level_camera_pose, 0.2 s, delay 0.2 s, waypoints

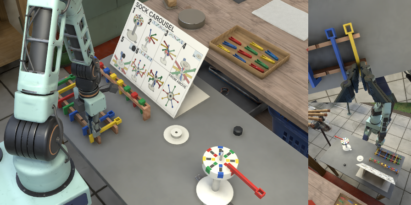R -197 1096 954, 0 100 -1, 64 -1 -77, 6. Base. Camera 1152, 0 71 70, 100 0 0
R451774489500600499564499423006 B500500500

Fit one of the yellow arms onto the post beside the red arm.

R451770489500600500564500423000
